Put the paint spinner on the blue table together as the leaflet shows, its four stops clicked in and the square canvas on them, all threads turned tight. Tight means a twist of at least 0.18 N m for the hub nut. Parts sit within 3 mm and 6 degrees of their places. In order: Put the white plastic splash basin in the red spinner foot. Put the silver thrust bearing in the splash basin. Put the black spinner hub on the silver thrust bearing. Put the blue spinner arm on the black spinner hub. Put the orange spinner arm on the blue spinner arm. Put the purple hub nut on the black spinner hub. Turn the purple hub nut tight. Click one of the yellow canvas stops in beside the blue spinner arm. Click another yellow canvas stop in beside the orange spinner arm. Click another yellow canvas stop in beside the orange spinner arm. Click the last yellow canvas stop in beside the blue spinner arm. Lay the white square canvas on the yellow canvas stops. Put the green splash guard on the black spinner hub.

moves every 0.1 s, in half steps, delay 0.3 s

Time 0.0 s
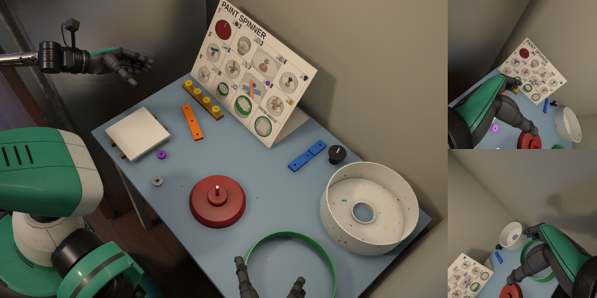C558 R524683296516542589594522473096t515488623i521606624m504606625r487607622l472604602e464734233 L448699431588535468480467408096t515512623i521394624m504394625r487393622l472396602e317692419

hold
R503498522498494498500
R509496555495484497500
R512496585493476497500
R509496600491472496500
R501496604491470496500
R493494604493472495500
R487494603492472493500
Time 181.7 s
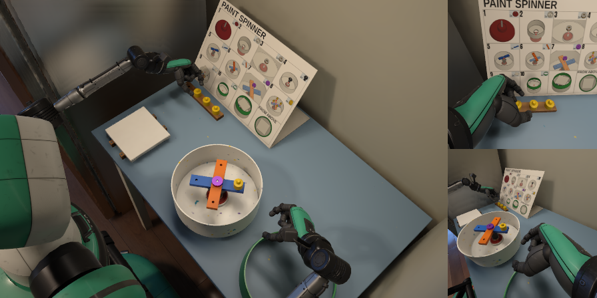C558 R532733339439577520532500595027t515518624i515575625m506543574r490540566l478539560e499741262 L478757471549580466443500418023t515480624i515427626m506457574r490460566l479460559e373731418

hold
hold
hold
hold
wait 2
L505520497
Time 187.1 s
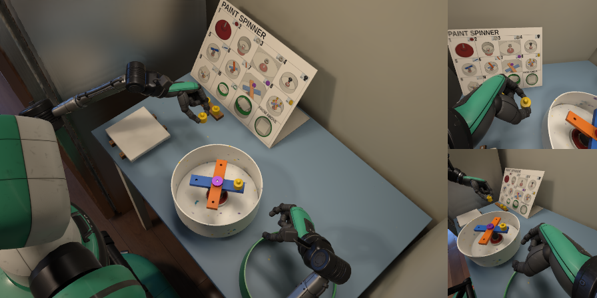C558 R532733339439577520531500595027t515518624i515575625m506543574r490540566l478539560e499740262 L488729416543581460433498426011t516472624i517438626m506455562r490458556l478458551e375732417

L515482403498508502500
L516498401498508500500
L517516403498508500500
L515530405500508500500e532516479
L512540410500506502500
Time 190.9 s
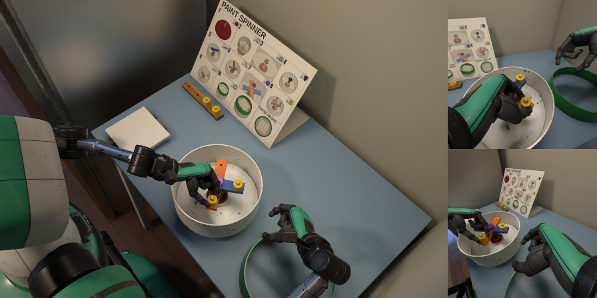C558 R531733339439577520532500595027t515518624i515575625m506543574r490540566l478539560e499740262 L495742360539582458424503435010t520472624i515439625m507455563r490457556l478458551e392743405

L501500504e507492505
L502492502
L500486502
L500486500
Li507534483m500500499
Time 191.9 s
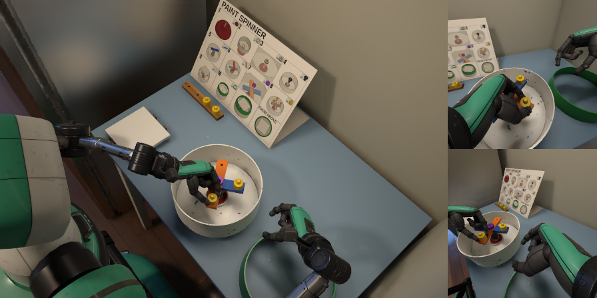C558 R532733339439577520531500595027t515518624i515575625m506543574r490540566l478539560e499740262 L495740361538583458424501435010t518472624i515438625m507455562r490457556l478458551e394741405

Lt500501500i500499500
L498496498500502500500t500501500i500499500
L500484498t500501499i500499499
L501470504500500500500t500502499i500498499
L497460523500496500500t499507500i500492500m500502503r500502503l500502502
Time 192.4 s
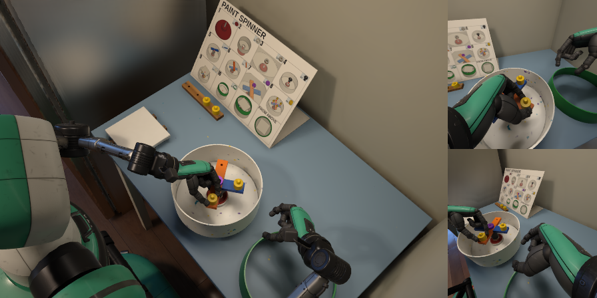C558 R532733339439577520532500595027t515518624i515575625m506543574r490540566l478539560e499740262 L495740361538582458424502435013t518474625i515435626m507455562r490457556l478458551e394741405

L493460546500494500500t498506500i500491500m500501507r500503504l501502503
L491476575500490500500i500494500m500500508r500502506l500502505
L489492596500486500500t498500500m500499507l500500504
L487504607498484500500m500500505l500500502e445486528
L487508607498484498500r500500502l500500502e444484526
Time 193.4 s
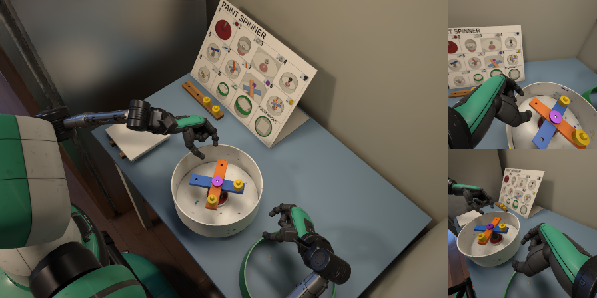C558 R532733339439577520532500595027t515518624i515575625m506543574r490540566l478539560e499741262 L492734399546582465437502422023t515480624i515427625m507457574r490460564l478461558e380735415

L488534600498484498500
L488536599498484500500
L488536599500484500500
L488536600500484498500e487490505
L488534600500484498500
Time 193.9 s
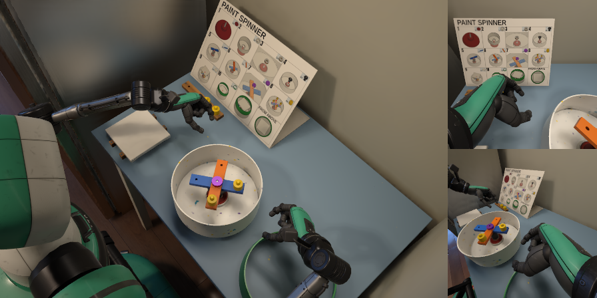C558 R532733339439577520532500595027t515518624i515575625m506543574r490540566l478539560e499740262 L489743426550581470448500414023t515480624i515427625m507457574r490460566l479461560e371733415

L490534598500486500500
L489534596500486500500
L491528584500486500500
L492524569502488500500
L495516546502492500500
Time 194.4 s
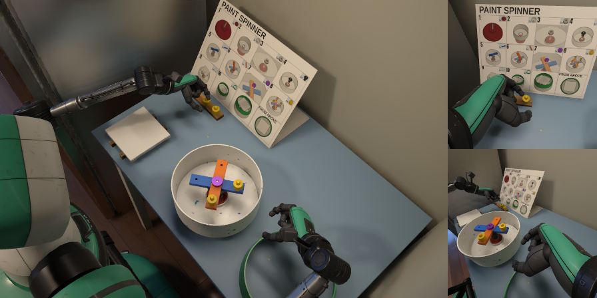C558 R532733339439577520532500595027t515518624i515575625m506543574r490540566l478539560e499740262 L486753453554581476460500408023t515480624i515427625m507457574r490460566l479461560e370732417

L497510527
L499504513500498500500
hold
hold
hold
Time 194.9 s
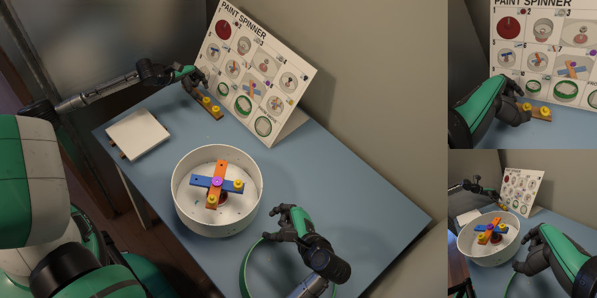C558 R532733339439577520532500595027t515518624i515575625m506543574r490540566l478539560e499740262 L485757465556581479466500406023t515480624i515427625m507457574r490460566l479461560e372731417

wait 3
L504522499500498498500
L509542496
L509542496
L508530498
L504522499
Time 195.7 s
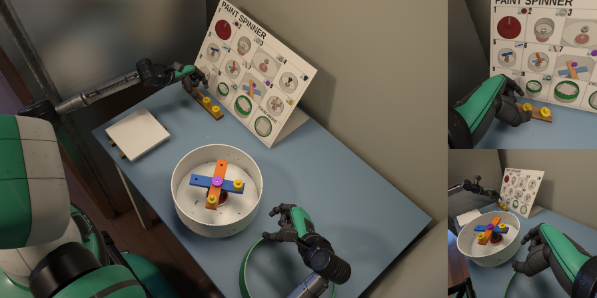C558 R532733339439577520531500595027t515518624i515575625m506543574r490540566l478539560e499740262 L485761465556580480467500406023t515480624i515427625m507457574r490460566l479461560e373733416

L504518497
hold
L500502500
hold
hold
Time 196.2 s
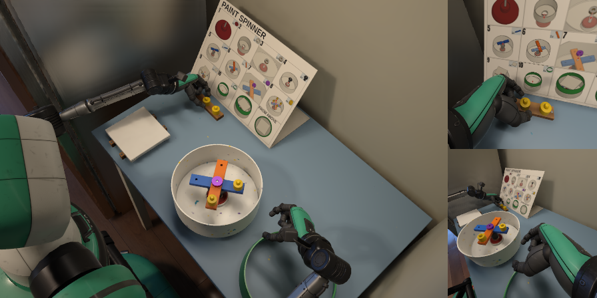C558 R532733339439577520531500595027t515518624i515575625m506543574r490540566l478539560e499740262 L487768464556580480467500406023t515480624i515427625m507457574r490460566l479461560e374735414

Lt500496500i500504500
hold
Lt500496500i500505500
Lt500496500i500505500
Li500505500
Lt500497500i500505500
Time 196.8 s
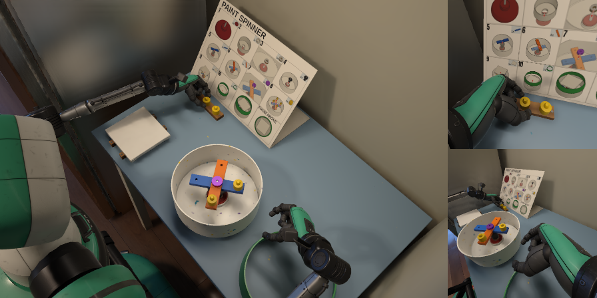C558 R532733339439577520531500595027t515518624i515575625m506543574r490540566l478539560e499740262 L487768464556580480467500406017t515476624i515430625m507457574r490460566l479461560e374735414

Lt500496500i500505500
Lt499500500i500501500
Lt500493498i501508498m500500499r500500499l500500499
Lt501485496i502515495m500500497r500500497l500500497
Lt502480494i503519493
L500498500m500500497r500500497l501500497
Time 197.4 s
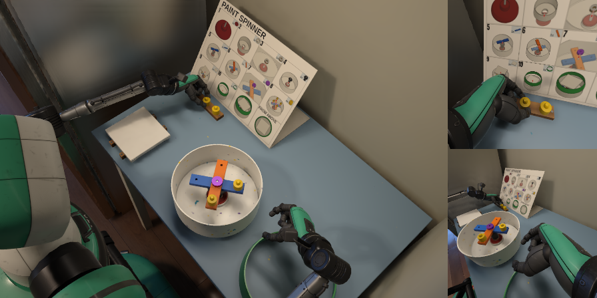C558 R532733339439577520531500595027t515518624i515575625m506543574r490540566l478539560e499740262 L487768464556580480467500406012t515473624i515435626m507457574r490460566l479461560e374735414

L500490500t502480494i503519494m500500497r500500497l501499498
L500482500m500500497l501499498
L500476500m500500497r500500497l500500498
L500474498
L500476500i503519493m500500497r500499497l500500498
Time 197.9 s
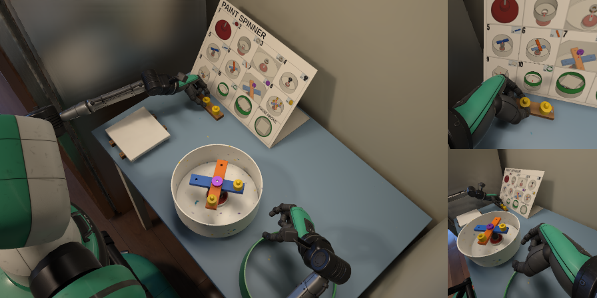C558 R532733339439577520531500595027t515518624i515575625m506543574r490540566l478539560e499740262 L487767465556580480467500406010t515472624i515437625m507456569r490460561l479460555e374735414

L500480500
Lm500500497l500499498
Lm500499498r499499498
hold
hold
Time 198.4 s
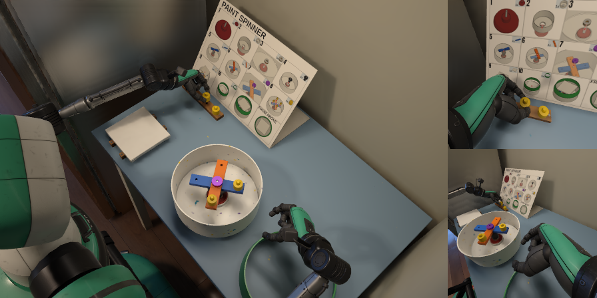C558 R532733339439577520531500595027t515518624i515575625m506543574r490540566l478539560e499740262 L487761465557580480467500406010t515472624i515437625m507456565r491459558l479460553e374733415

Lm499499499r500498499l500499499
L501496494
L505484473
L509468447e490500500
L513456424
L515452413
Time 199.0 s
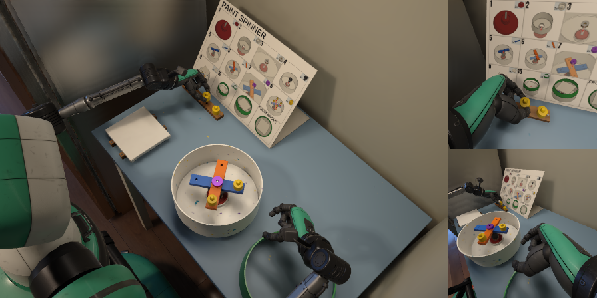C558 R532733339439577520531500595027t515518624i515575625m506543574r490540566l478539560e499740262 L487760462557580480467500406011t515472624i515437625m506455563r490457556l478458551e374734415

L516450411
L518450410500500500500
L518448408
L518448408
L518448408
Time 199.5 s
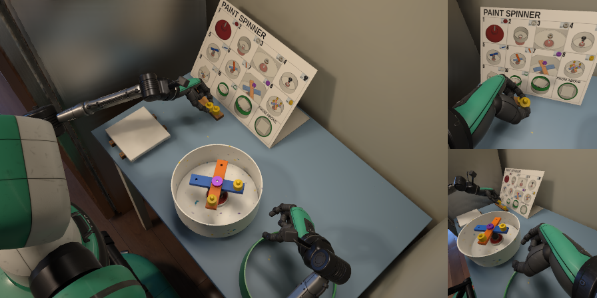C558 R532733339439577520531500595027t515518624i515575625m506543574r490540566l478539560e499740262 L491747440557580481467501405011t515472624i515437625m506455563r490457556l478458551e375735414

L518452408e544500495
L517460407e545502493
L519472402e550508486
L518492400e548514478
L519504404
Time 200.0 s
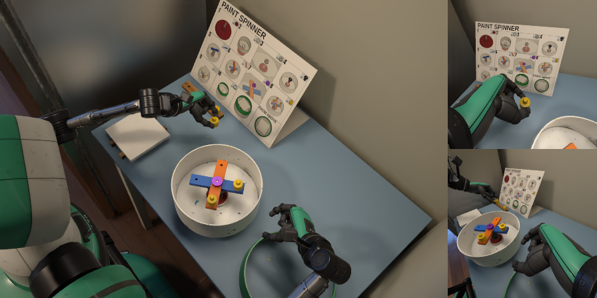C558 R532733339439577520531500595027t515518624i515575625m506543574r490540566l478539560e499740262 L496734415557580481467501405011t515472624i515437625m506455563r490457556l478458551e385737412

L517510417
L512512432
L509510453
L505506473
L501502487
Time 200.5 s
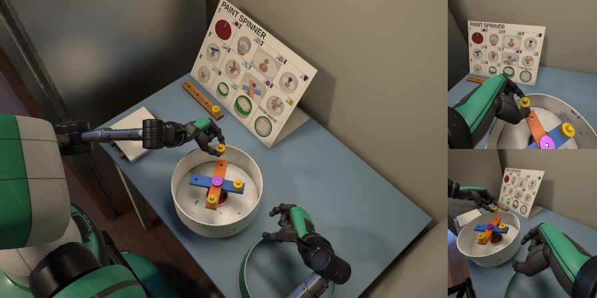C558 R532733339439577520531500595027t515518624i515575625m506543574r490540566l478539560e499740262 L500735392557580481467501405011t515472624i515437625m506455563r490457556l478458551e397741405

hold
L500500500
hold
hold
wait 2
L498506500502502500500
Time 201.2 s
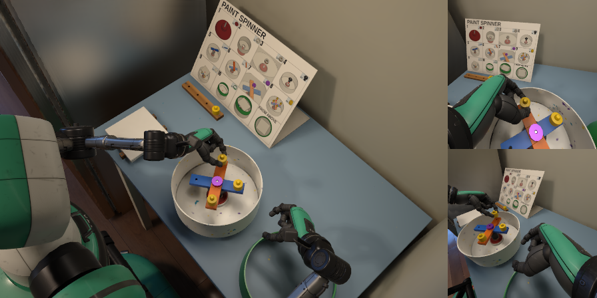C558 R532733339439577520532500595027t515518624i515575625m506543574r490540566l478539560e499740262 L501735388557580481467500406011t515472624i515437625m506455563r490457556l478458551e398742403

L496514501
L496514501
L500508500
L500506500
L500508500
L500508500
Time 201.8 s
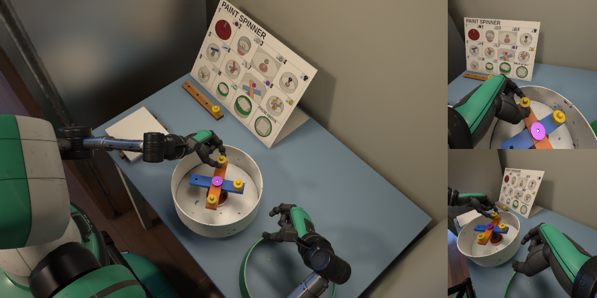C558 R532733339439577520531500595027t515518624i515575625m506543574r490540566l478539560e499740262 L501738388557580481466501406011t515472624i515437625m506455563r490457556l478458551e396742403

L500508500
hold
hold
hold
L498502500t504471489i505527488
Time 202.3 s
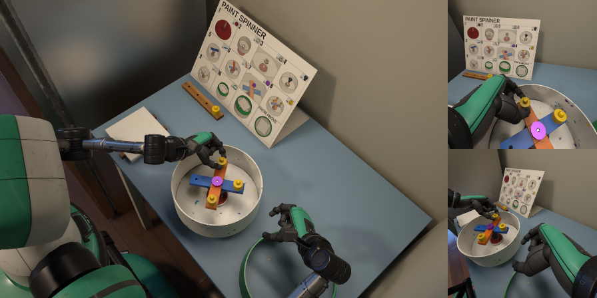C558 R532733339439577520531500595027t515518624i515575625m506543574r490540566l478539560e499740262 L501740388557580481466501406011t515472624i515437625m506455563r490457556l478458551e395743403

L498506500t504466486i506531485
L500512500t504465485i506532484
L500518500i506533484e491500504
L500522500
L500526500
hold
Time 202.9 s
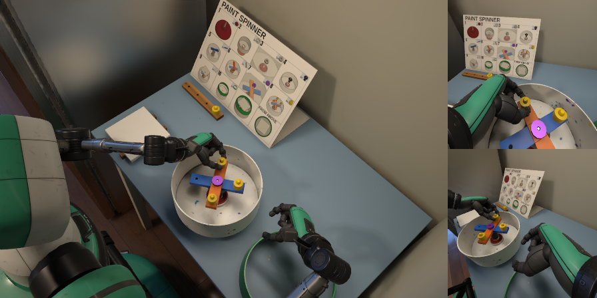C558 R532733339439577520531500595027t515518624i515575625m506543574r490540566l478539560e499740262 L501741388558579481466502406010t517471624i516437625m506455563r490457556l478458551e394743403

hold
L502510498
L502500498
L502490498
L502484498
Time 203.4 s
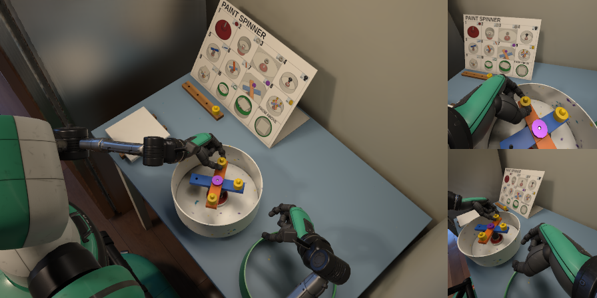C558 R531733339439577520532500595027t515518624i515575625m506543574r490540566l478539560e499740262 L500742388558579481466502406009t519471624i515437625m506455563r490457556l478458551e394743404

L502484498
hold
hold
hold
hold
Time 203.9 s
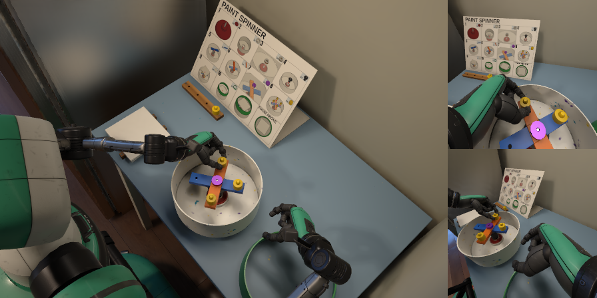C558 R532733339439577520531500595027t515518624i515575625m506543574r490540566l478539560e499740262 L501739388557580481466501406010t516471624i515437625m506455563r490457556l478458551e396743403

L498504500t502482494i503518494
L498510500t499500500i500501500
Lt500501500i500499500
L500500500500502500500t500501500i500498500
L500484500t500501500i500498500
L498470502t500502500i500498500
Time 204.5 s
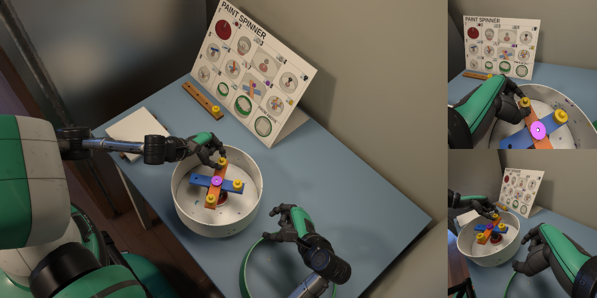C558 R532733339439577520531500595027t515518624i515575625m506543574r490540566l478539560e499740262 L501741388557580481466501406012t516473624i515436626m506455563r490457556l478458551e395743403

L496466519t500507500i500493500m500502503r500502504l500501503
L495476544t499506500i500493500m500501504
L492500571m500502507r500502507l501502506e467486527
L490524590m500501507r500500504l500501503e449488529
L488534599m500500506r500500504l500500503e444492524
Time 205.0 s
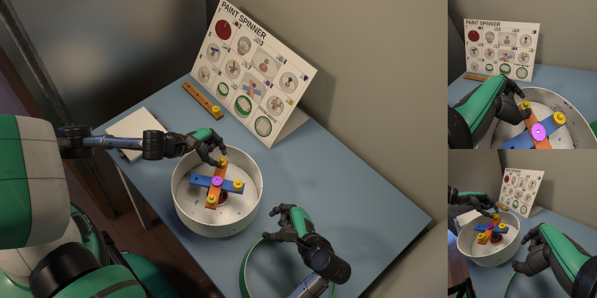C558 R532733339439577520531500595027t515518624i515575625m506543574r490540566l478539560e499740262 L500735391557580480466501406020t516478624i515430626m506456564r490458558l478459552e396741405

L488536600l500500502e447492519
L488536599m500500502r500500502e454490516
L488536599500498500500m500500502r500500502e460488514
L488536599t500499500l501500501e468486513
L488536599r500501501
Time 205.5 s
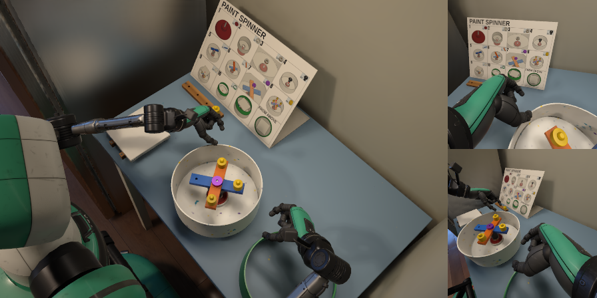C558 R532733339439577520532500595027t515518624i515575625m506543574r490540566l478539560e499741262 L498742416556580480465501406023t515480624i515427626m506457573r490459564l478460558e382738412

L488536599
L489534594l500501501
L490528582
L491524567
L493516546
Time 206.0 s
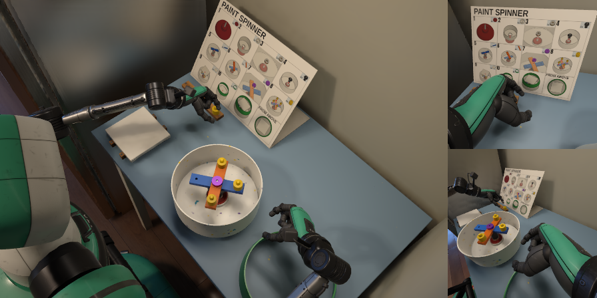C558 R532733339439577520532500595027t515518624i515575625m506543574r490540566l478539560e499740262 L495752442556580480466501406023t515480624i515427626m506457574r490460566l479460559e377734415

L495510527
L499504513500498500500
hold
hold
hold
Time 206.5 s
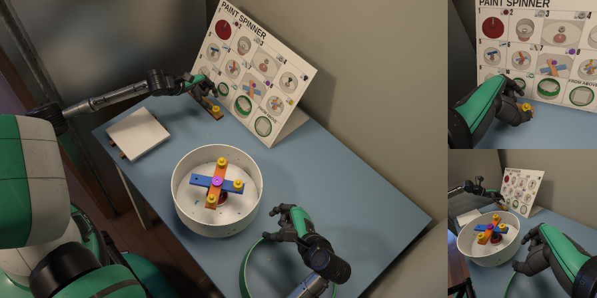C558 R532733339439577520532500595027t515518624i515575625m506543574r490540566l478539560e499740262 L493757456556580480466501406023t515479624i515427626m506457574r490460566l479461560e377733416

hold
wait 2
L504522497
L507542494498500500500
L507544494
L505532497
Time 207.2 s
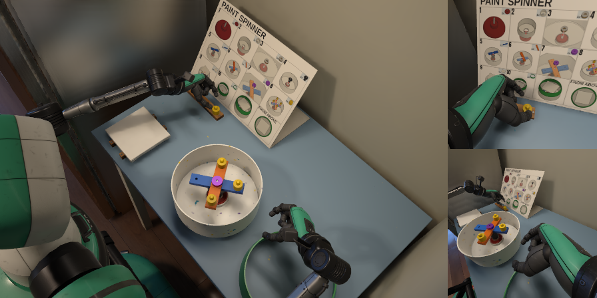C558 R532733339439577520531500595027t515518624i515575625m506543574r490540566l478539560e499740262 L493759456557580481466501406023t515479624i515427626m506457574r490460566l479461560e377734415

L504524497
L504516497
L502510498
L500504500
hold
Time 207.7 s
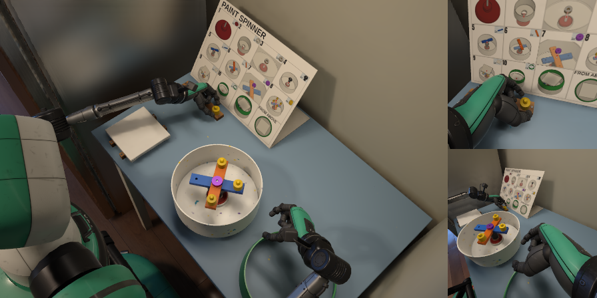C558 R532733339439577520531500595027t515518624i515575625m506543574r490540566l478539560e499740262 L495767455556580480466500406023t515479624i515427626m506457574r490460566l479461560e379736413

hold
Lt500497500i500504500
Lt500495500i500506500
Lt500495500i500506500
Lt500496500i500506500
Lt500496500i500506500
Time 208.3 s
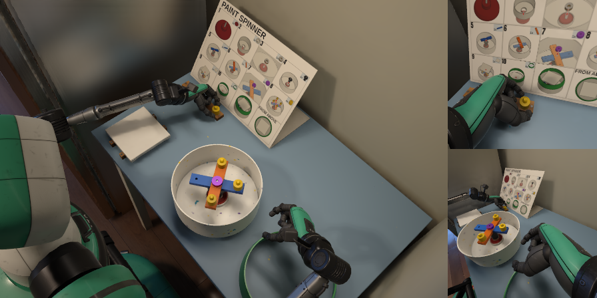C558 R532733339439577520531500595027t515518624i515575625m506543574r490540566l478539560e499740262 L495768455556580480466500406018t515477624i515430626m506457574r490460566l479461560e379737413

Lt500496500i500506500
Lt500495500i500502499
Lt500494498i501509497m500500499l500500499
Lt501486496i502516495m500500497r500500497l501500498
Lt501480493i503522492l501500497
